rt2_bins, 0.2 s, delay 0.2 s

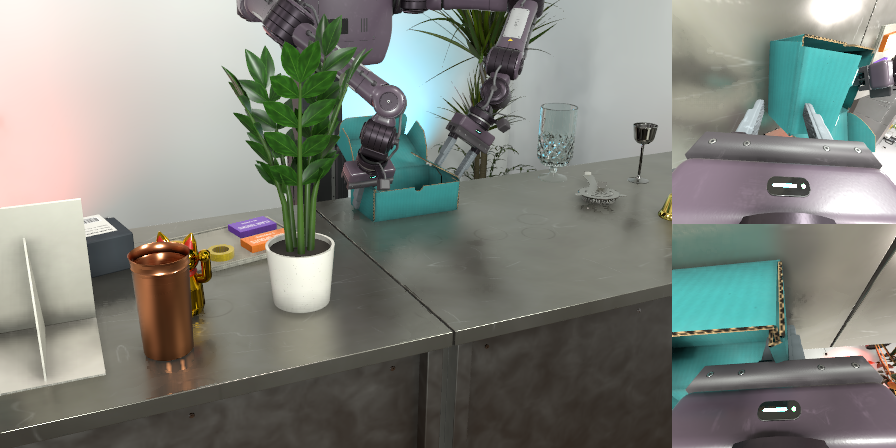R 444 -103 22, -48 1 -88, -1 -100 0, 9. L 452 130 81, -1 -58 -82, -1 -82 58, 56. Base. Camera 1971 -788 603, -87 35 -36, 38 92 -1

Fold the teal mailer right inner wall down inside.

0 128 128 128 128 128 128 235 128 120 127 149 128 127 147 128 128 128
